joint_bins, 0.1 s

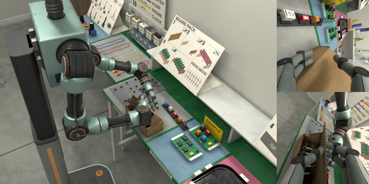R joints -14 -3 99 61 -74 -52, 391 -20 196, 25 86 -45, 67 18 72, 0, tips 0 -3 143, 12 13 145, -12 10 145. L joints 20 -4 46 57 -70 61, 500 1 99, 8 -83 -55, -15 -55 82, 50, tips 0 34 145, 12 -33 147, -12 -33 147. Torso joints 909. Base. Camera -52 -1138 1341, 27 69 -67, 93 -37 0

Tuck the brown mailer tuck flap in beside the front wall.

124 130 122 145 137 93 0 128 128 128 128 128 128 128 128 128 127 128 130 127 128 128 103 128 128 128 128 128 128 128 128 128 128 128 128 128
